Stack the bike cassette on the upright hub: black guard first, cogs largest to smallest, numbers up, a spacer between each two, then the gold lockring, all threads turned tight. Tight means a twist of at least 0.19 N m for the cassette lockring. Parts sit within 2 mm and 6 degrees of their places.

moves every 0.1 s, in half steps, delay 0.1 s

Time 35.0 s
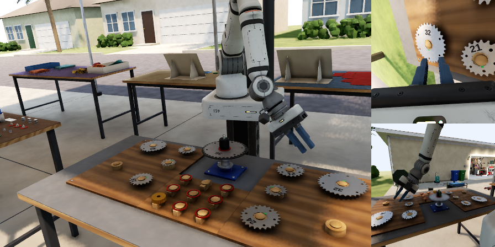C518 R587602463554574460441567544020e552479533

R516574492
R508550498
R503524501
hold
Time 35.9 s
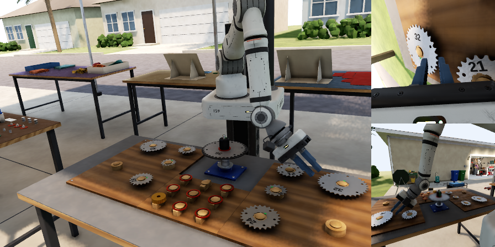C518 R591618460559567455446574541020e554493522

R516526492
R519518488
R520510487
R518506486
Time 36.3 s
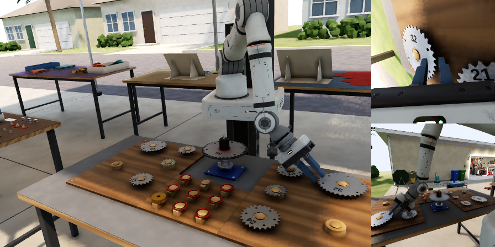C518 R594622459559567455446574541020e556497520

R513502491
hold
hold
R498498501499500498480
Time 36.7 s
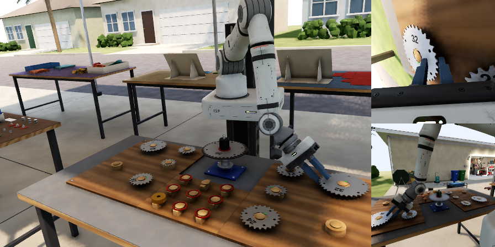C518 R596623457559567455446574541020e557499519

hold
hold
hold
R502502499
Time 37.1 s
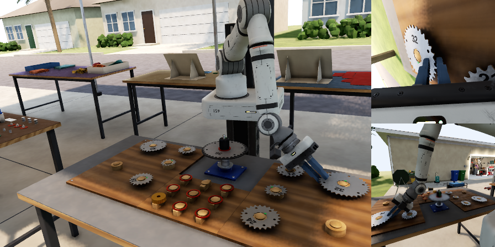C518 R596622457560566455447575540011e557499519

hold
hold
hold
R500500500494500492500
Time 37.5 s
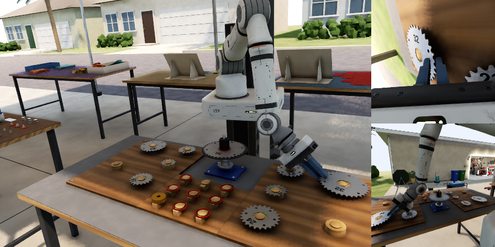C518 R596622457561565454448576539010e557499519

R500490500485500481500
R500484500479500473500
R502476499479500473500
R502472499479500473500
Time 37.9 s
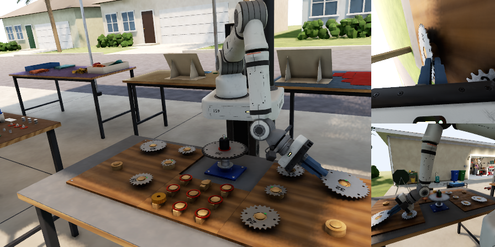C518 R596618456570549447461587529004e554502517

R500466500479500473500
R494452505485500481500
R488430507491498487500
R474410516494496492500
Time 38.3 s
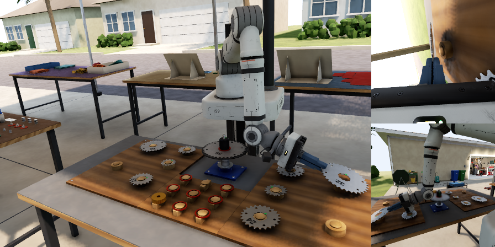C518 R596613457576531443475595519001e551505515

R457404525494496492500
R436408534494496492500
R423420543493494490500
R412436548493494490500
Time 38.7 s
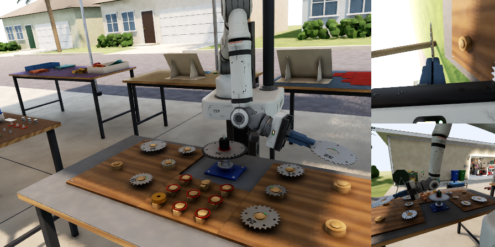C518 R586593462579524444480597514001e543492523

R407446551494496489500
R404456553494496489500
R400464555493494490500
R398476556493494490500
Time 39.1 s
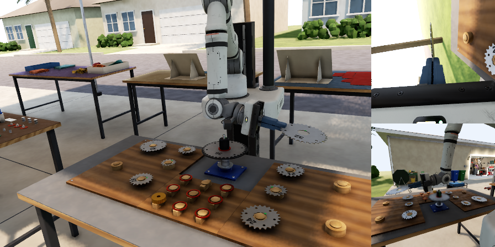C518 R568582473582516446486599509001e529485530

R396482557493496490500
R397488558494496489500
R397494558494496489500
R396502557494494489500
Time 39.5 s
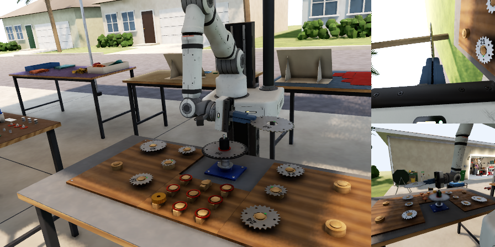C518 R547579484585509448492600505001e512485537

R396510557493494490500
R396520557493496490500
R400530555495496491500
R412544548
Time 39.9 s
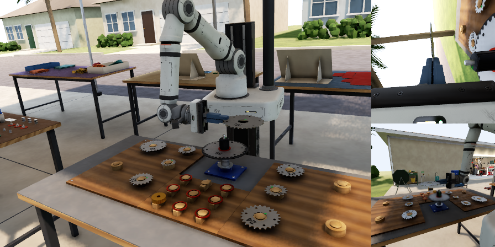C518 R527581496587501451499600500001e495491543

R428554540
R453556527499500498500
R475548513
R491530505
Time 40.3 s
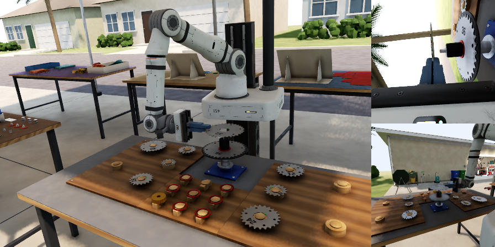C518 R514591503587500452500600500001e481501547

hold
hold
hold
hold
R503504496
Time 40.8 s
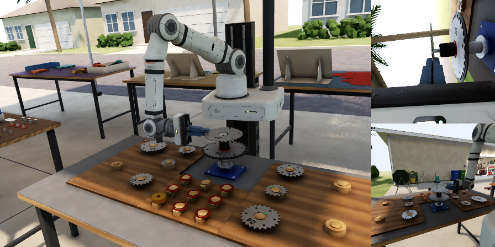C518 R513594503587500452500600500001e479505547

R504510495499502498500
R504514495
R502514499
R500516500
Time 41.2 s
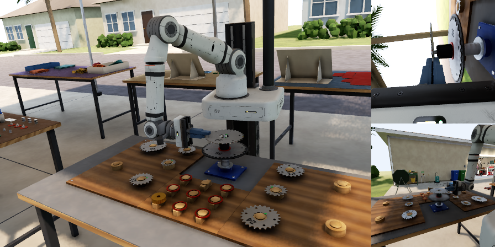C518 R514596502587499451501600500001e479507546

R501518502500500500500
R500516500503500505500
R500514500506500511500
R502510499507500512500
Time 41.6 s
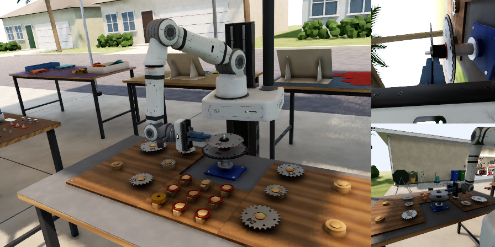C518 R514599502587502451499600501001e478509545

R502510499507502512500
R500510500507502512500
R500510500507500512500
hold
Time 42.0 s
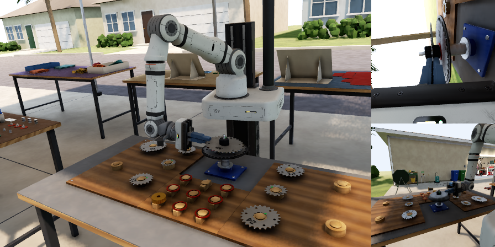C518 R514601502586511451491599505001e480506546

hold
R500500500
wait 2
R500498500500500500512
hold
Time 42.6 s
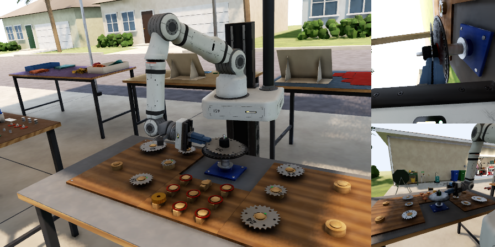C518 R514602502586515451487599507001e480505546

hold
hold
R496500502
R488500507
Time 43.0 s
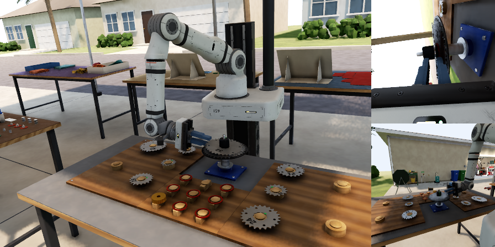C518 R514602502586515451487599507013e480504546

R481500512
R478500514
R481500512
hold
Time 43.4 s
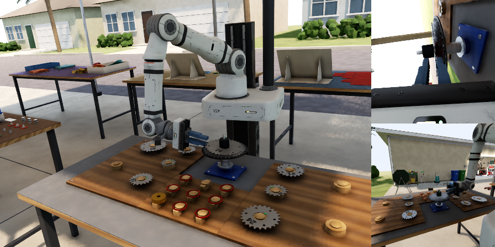C518 R511602504586515451487599507013e478505548

hold
hold
R496486493504502507540
R493476486510502515540
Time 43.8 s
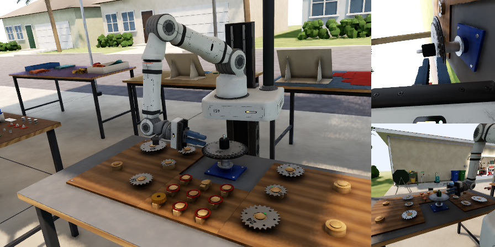C518 R510602504586515451487599507013e478505549

R490478476516502526540
R487492471519502533540
R481502469521502536533
R481506469521502536500
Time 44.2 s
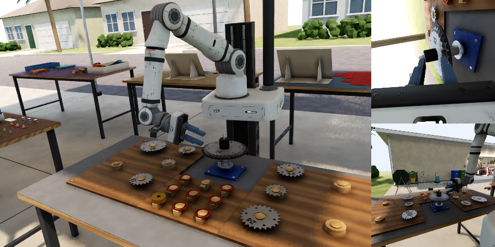C518 R508599500582532452472595516033e484494550

R481508469521502536500
R481512467521502536500
R480514470521502536500
R481516472521502536500
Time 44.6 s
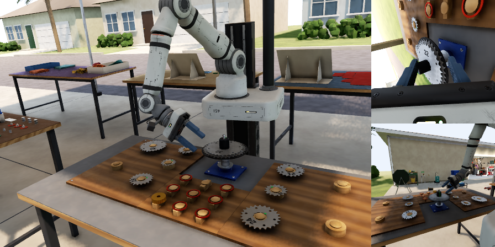C518 R504601494570558458450581530057e493486550

R481514472521502536500
R479516473521502536500
R479518473523504535500
R480520474524504537500
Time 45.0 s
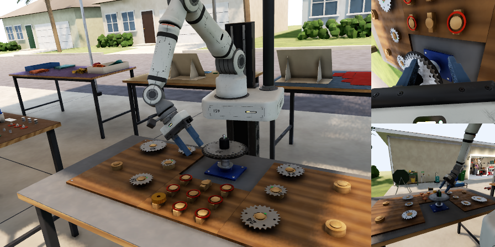C518 R500604488552579468433561542057e501481547

R480520474524502537500
R480518474523502535500
R481520476523502535500
R481522476523502535500
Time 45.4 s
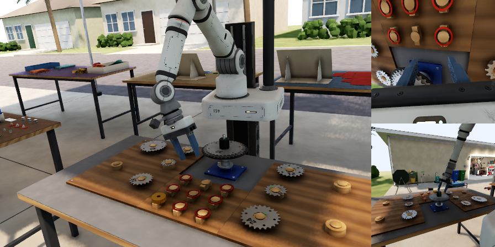C518 R496608483530594481421535551057e508481543

R483524480523502535500
R481526481522502534500
R484532483515502524500
R489534483507502514500
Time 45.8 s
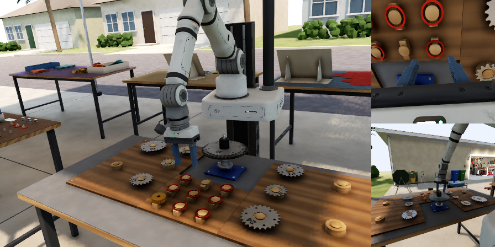C518 R492613479506600497417507555057e514485536

R494526492
hold
hold
hold
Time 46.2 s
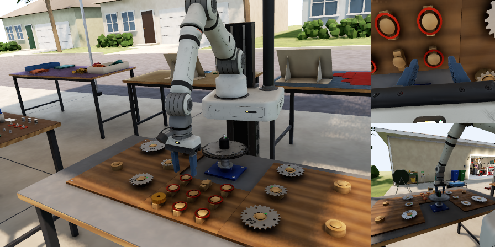C518 R490618477500600500417500556057e515490532

hold
R501510502
R502522504
R502528504
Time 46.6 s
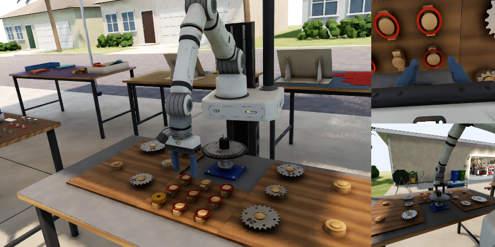C518 R490619477500600500417500556057e514490531

R501524502
R498514501
hold
R500500500
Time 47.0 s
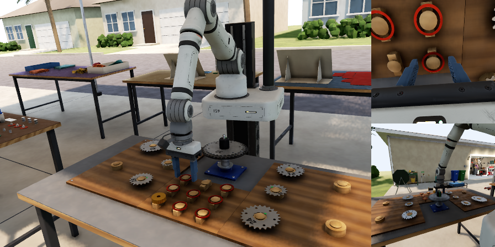C518 R490624477500600500417500556057e514493530

R501500502500500500460
R501500502500500500460
R500500500500500500460
R500498500500500500460
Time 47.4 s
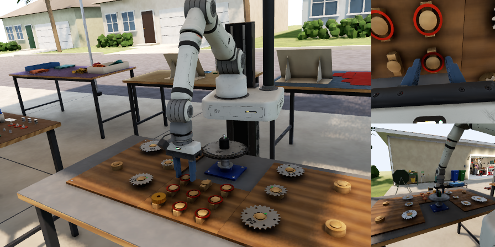C518 R490624477500600500417500556043e514493530

R500498500500500500490
R500498500500500500490
R500500500500500500490
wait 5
R500492500
R501480502
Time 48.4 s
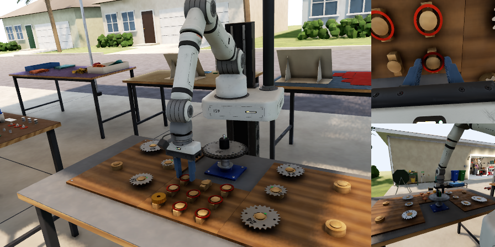C518 R490624477500600500417500556042e514493530

R504456503
R509434504
R523412513
R539404522
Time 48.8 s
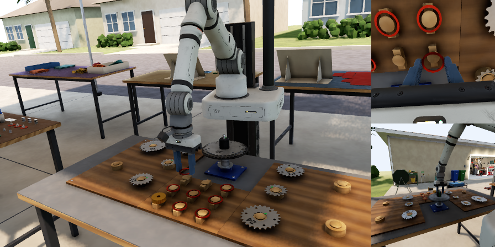C518 R491616478500600500417500556042e515487533

R560406532
R574418538
R585434546
R591450549
